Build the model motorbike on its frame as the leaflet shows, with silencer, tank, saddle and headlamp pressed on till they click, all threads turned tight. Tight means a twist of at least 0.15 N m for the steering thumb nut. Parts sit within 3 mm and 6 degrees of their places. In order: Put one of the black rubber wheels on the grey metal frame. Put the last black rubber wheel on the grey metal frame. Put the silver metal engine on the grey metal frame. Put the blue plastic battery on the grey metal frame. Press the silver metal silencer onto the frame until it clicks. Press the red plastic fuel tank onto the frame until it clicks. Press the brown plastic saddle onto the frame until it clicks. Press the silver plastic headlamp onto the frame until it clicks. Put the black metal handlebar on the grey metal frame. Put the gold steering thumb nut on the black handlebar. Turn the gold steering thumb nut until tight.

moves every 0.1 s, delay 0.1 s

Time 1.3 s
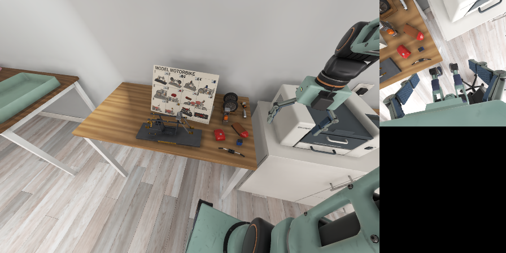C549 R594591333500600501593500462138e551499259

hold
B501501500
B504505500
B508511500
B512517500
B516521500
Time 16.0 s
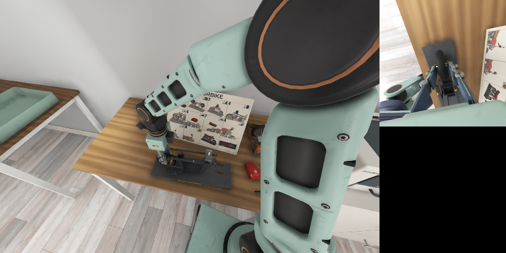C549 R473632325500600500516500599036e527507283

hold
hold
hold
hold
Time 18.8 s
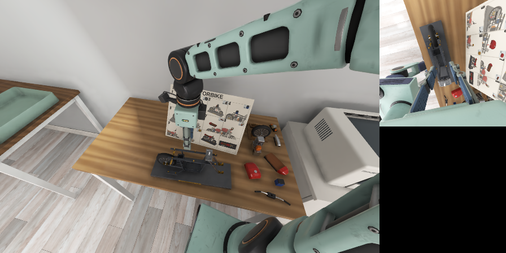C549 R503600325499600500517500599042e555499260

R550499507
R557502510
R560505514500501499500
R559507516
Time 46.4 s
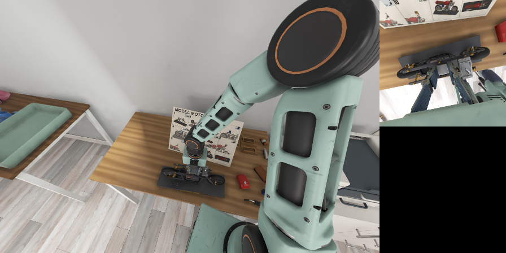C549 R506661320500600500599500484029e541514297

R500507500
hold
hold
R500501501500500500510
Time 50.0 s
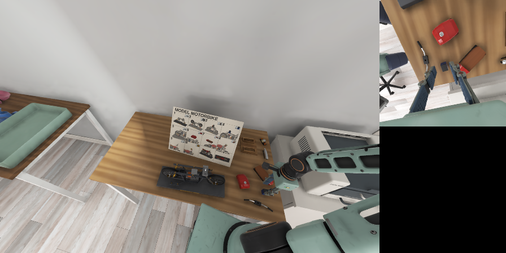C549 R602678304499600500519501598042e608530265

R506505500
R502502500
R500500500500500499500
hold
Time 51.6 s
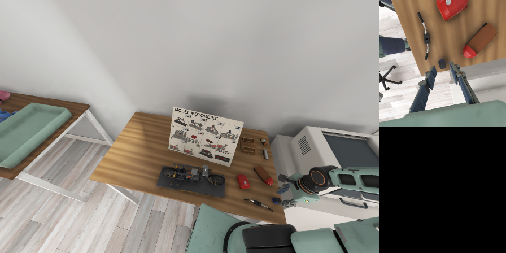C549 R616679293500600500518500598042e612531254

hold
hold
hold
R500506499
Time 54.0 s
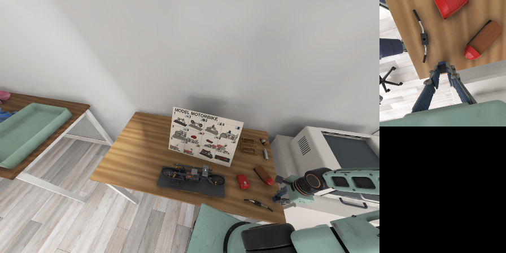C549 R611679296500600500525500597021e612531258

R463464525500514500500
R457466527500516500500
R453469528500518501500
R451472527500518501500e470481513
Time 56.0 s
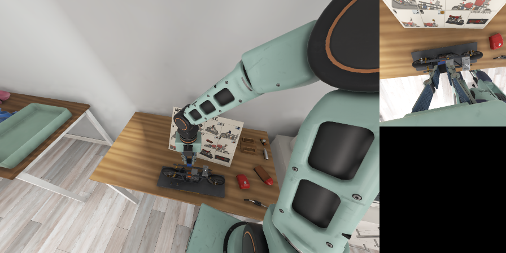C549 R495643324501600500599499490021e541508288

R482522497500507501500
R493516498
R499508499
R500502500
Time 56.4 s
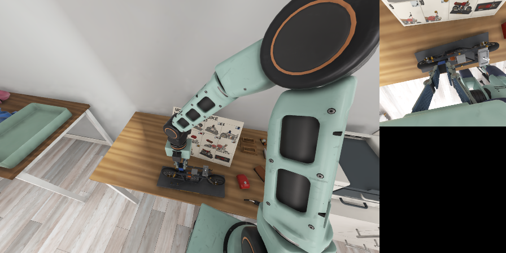C549 R490650323500600500599500484021e536512294

hold
hold
hold
hold
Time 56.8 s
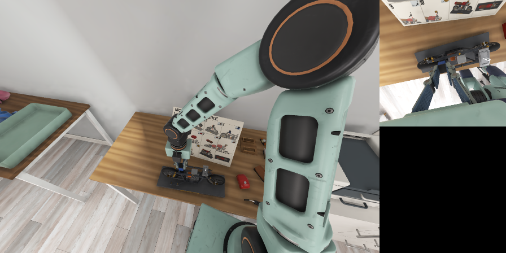C549 R489650323500600500599500484021e536512294

R500504499
R500508498
R499511499
R500513500
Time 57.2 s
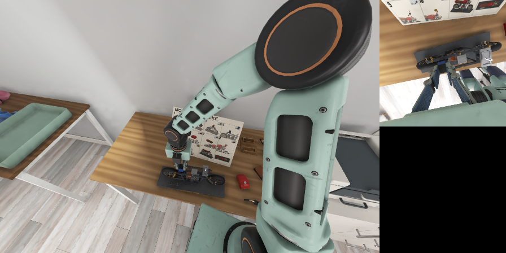C549 R489653323500600499599500484021e535513296

R500514500
R500514500
R500513500
R500511500501500500500
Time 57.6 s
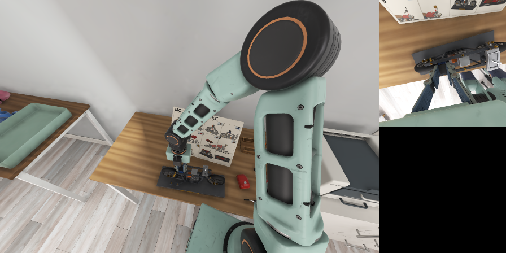C549 R489660323500600499599500484021e532516300

R500509500
R500507500
hold
hold
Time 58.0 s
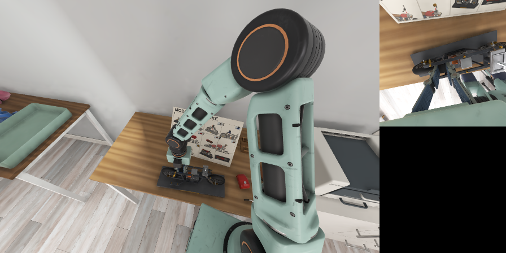C548 R489662323500600501599500484021e530517301

hold
R500501500499500500510
R500500500499500500509
hold
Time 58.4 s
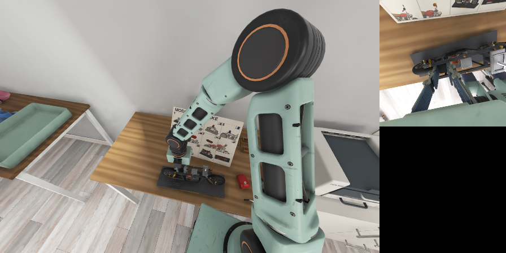C549 R489662322500600500599500484030e531518301

R500499500
hold
hold
hold
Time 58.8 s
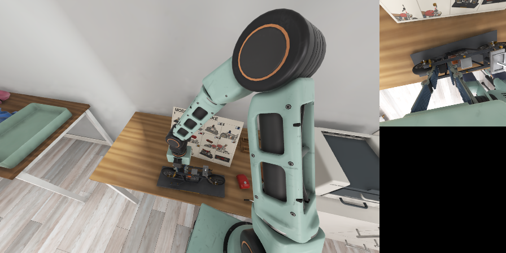C549 R489662323500600500599500484030e531518301

hold
hold
hold
hold
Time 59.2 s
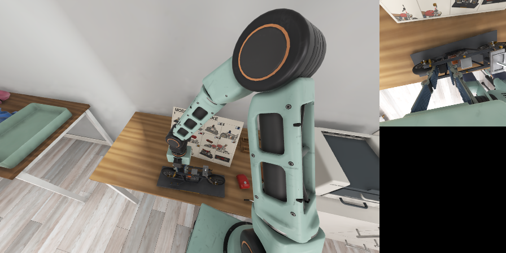C549 R489662323500600500599500484030e531518301

hold
hold
hold
hold
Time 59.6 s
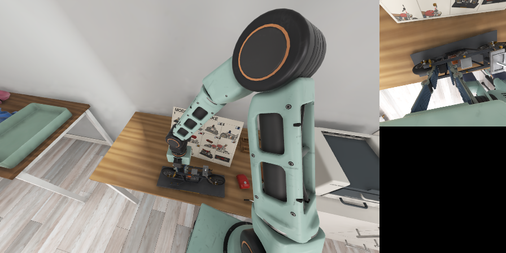C549 R489662323500600500599500484030e531518301

R500498500
R500492500
R501483501
R507474502500498500500
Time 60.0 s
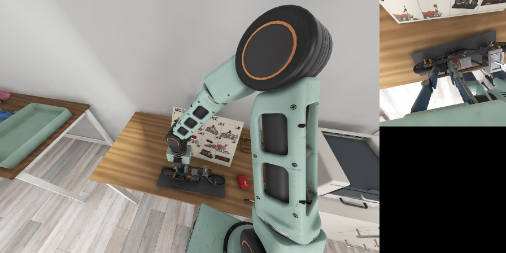C549 R490656323500600500599500484030e533515298

R516468504500495500540
R533473509500489500540
R547482514500484500540e539491485
R556492517499482500540e540496490
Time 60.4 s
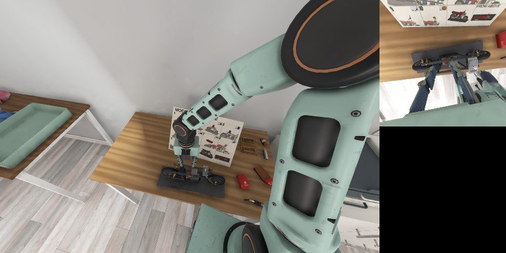C549 R503646327500600501600500499057e546509290

R559499517499482500540e537500493
R557504516500481500529e535503497
R557507516500481500500
R557509517500481500500
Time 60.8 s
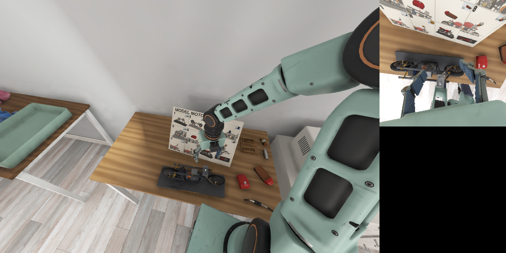C549 R529648334499600500596501528100e562511288

R558511517500481499500
R557512517501482499500
R557513517501482499500
R556514517500481500500
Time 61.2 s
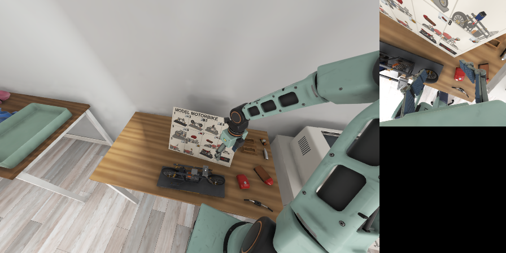C549 R554653341499600500585500553100e578517289

R556515517500481500500e539524500
R556517517501482499500e537525499
R555517517501482499500
R554518517501482499500
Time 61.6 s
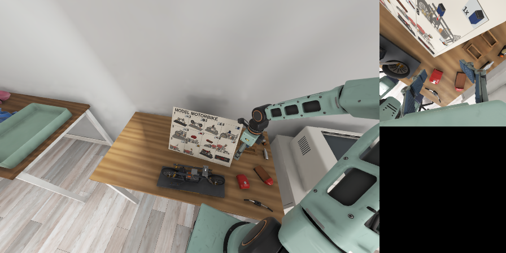C549 R579660349499600499566501575100e596529288

R555519517501482499500
R556520517501482499500
R554521517501482500500
R553522516501482499500
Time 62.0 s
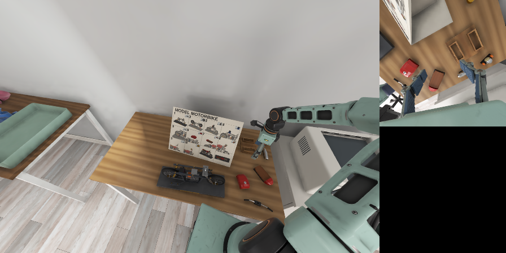C549 R604669356499600499543501590100e609544288

R551523516501483499500
R544522514501486499500e516537502
R536520512501488499500
R523515508501492499500
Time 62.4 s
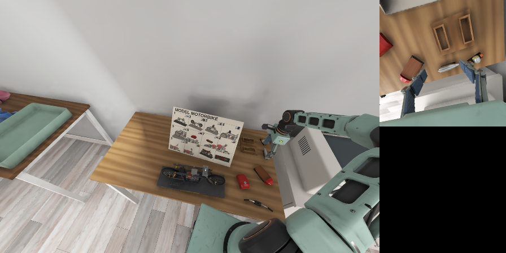C549 R624679361499600499522501598100e616560289

R512511505501496499500
R504506503
hold
R499500500
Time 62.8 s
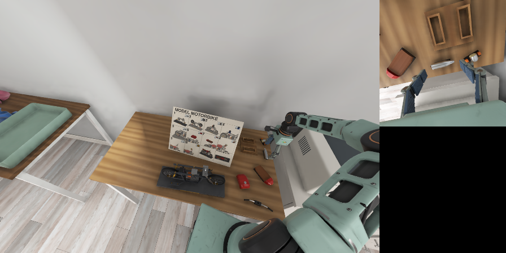C549 R627682363500600500518500598100e617564290

hold
hold
hold
R500506500
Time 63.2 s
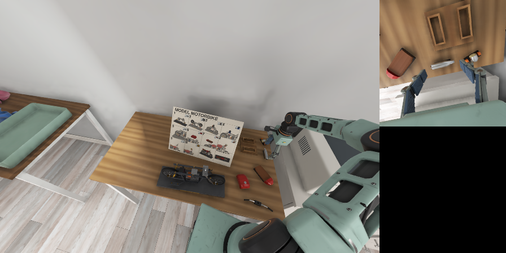C549 R627682363500600500518500598100e617563290

R500513499500499500500
R500518499
R500518499
R500514499
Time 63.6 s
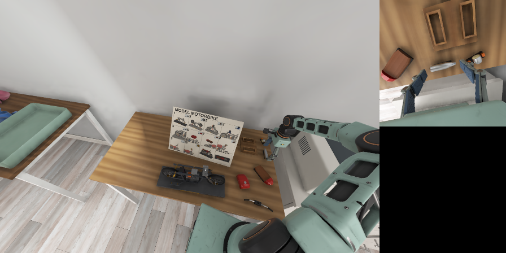C549 R627688362500600500518500598100e617568291

R500509500500500500469
R500505501
R500503500
hold
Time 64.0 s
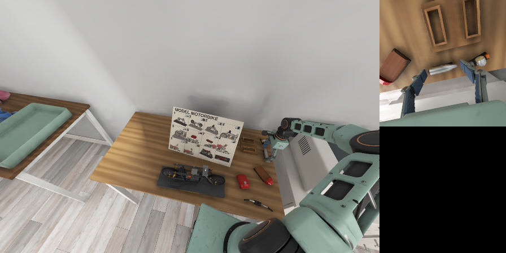C549 R627691362500600500518500598100e617569292

hold
R500500500
hold
hold
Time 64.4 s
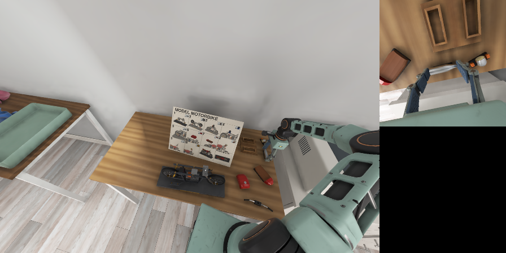C549 R627691362500600500518500598081e617569292

hold
hold
hold
hold
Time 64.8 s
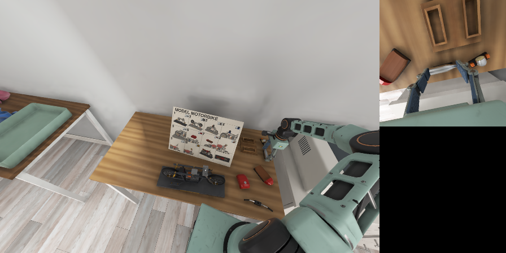C549 R627691362500600500518500598080e617569292

hold
R500492500
R499481500
R496465499500501500500
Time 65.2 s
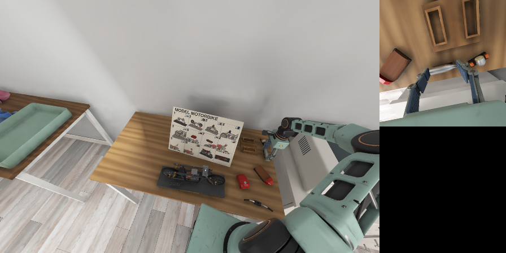C549 R627686362500600500518500598080e617567291

R491451497500502500500e497466487
R480446493500503500500e493458484
R470450489499505500500e488457486
R461455487499506500500
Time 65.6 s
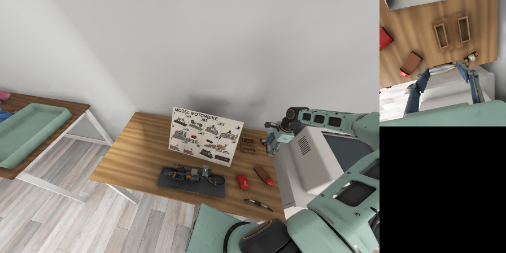C549 R619666359501600501522499597080e613549285

R454460485499507501500
R451467483499508501500
R449470483499509501500
R445474482499510501500
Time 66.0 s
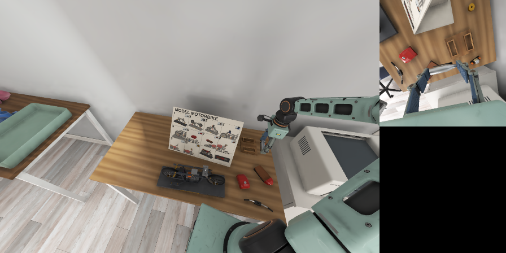C549 R598650352501600501534499594080e603530280

R444477482499510501500
R444480482499510501500e473474494
R442483481499510501500
R441485481499510501500
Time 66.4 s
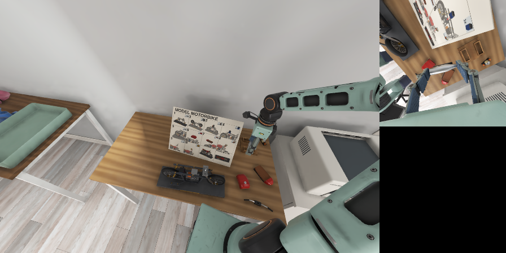C549 R570640343501600500550499587080e589517277

R441487481500511501500
R442489481500512501500
R441491480499512501500
R441493481499512501500
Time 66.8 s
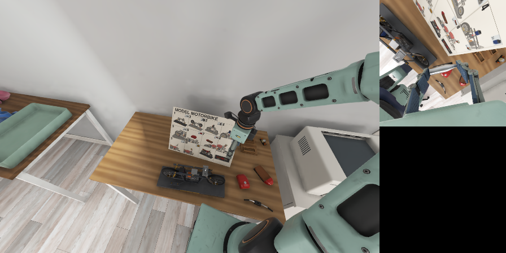C549 R547636335501600500563499578080e573508275

R440495481500512501500e471490501
R440497481500513501500
R441499481500513501500
R441501481500514501500
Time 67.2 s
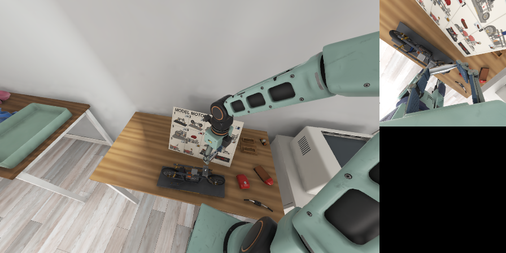C549 R521635327501600501577499564080e559504276

R440503481499515501500
R441507481499515501500
R442511482500516501500
R442515481500518501500
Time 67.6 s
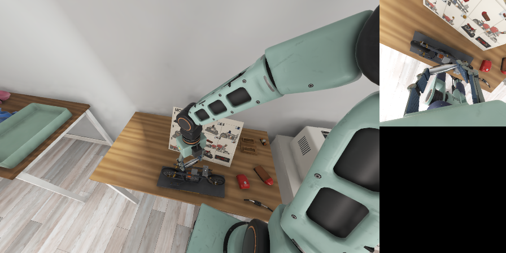C549 R495638318501600500589499545080e546506283

R444520481500520501500e463514526
R451529483501522501500e460518526
R460538486501523501500e455521524
R477546491500523501500e458523521
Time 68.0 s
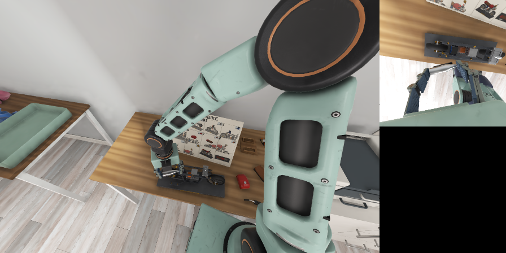C549 R474650311501600500599499514080e528513294

R495551497500521501500e463524518
R510546502501517501500e474520514
R518536504501512501500e484516511
R517526504500508500500e489511507
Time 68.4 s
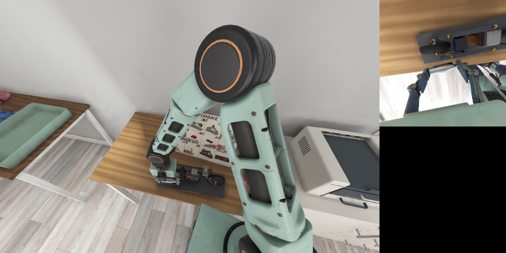C549 R476670311500600500599500488080e515522302

R512515504500504500500e493506504
R506506502e497502502
Re499500500
hold
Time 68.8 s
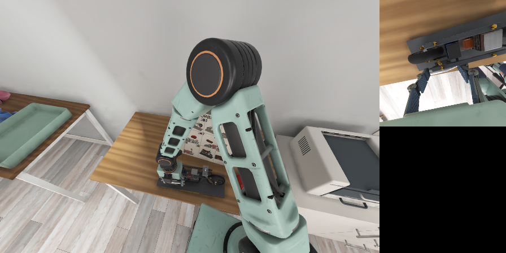C549 R479675312500600500599500484080e513524303

R500500500
hold
hold
R500504501
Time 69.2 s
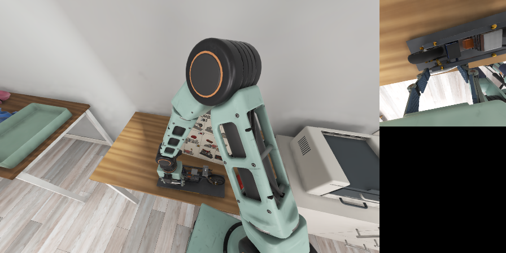C549 R479675312500600500599500484080e513524303

R501507503
R500507503500501500500
R500506501
R500506500
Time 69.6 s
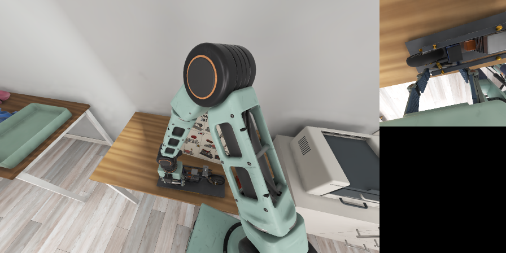C549 R479678313500600500599500483080e511527304

R500505500
R500504500
R500504500
hold
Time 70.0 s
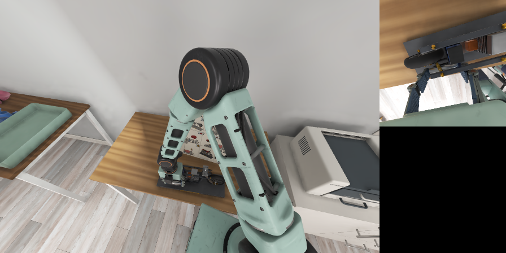C548 R479679313500600500599500484080e510528304

hold
R500505500
R500507500
R500509500
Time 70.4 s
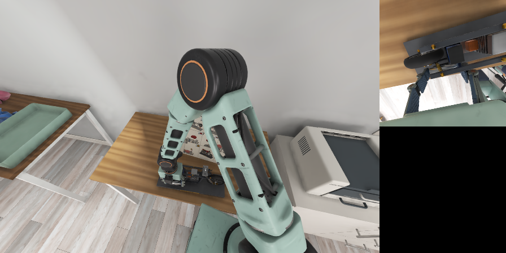C548 R479680313500600500599500484080e509528304

R500511500
R500511500
hold
hold
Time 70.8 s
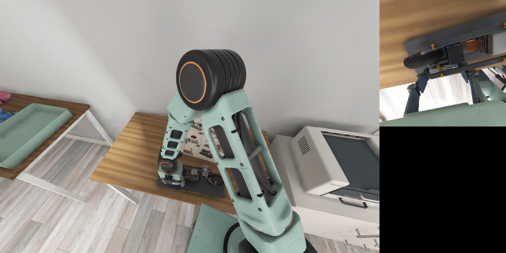C548 R479680313500600501599500484080e508528305

hold
R500507500
R500505500
R500502500
